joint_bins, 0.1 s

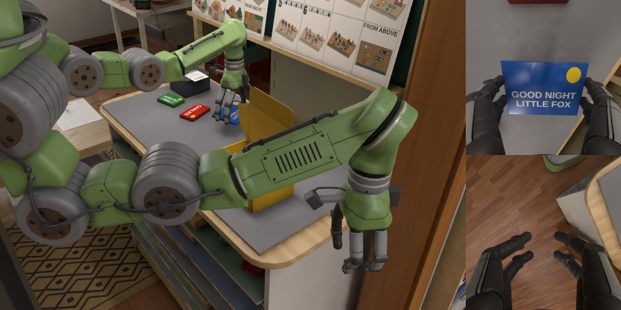R joints 25 7 82 27 65 -154 -30, 520 -398 186, 0 0 -100, 34 94 0, 35, tips 19 -26 147, 18 26 146, -18 25 146, -18 -26 146. L joints 15 38 25 38 44 -125 -122, 643 344 73, 1 0 -100, 88 48 1, 125, tips 18 72 147, 18 -69 147, -18 -69 146, -18 71 146. Torso joints 671. Base. Camera 147 -760 718, 33 76 -56, 91 -41 -2

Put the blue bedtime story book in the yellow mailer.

128 128 128 128 128 128 128 72 128 128 128 128 128 128 128 128 128 128 128 128 128 128 128 128 128 128 128 222 128 128 128 128 128 128 128 128 128 128 128 128 128 128 128 128
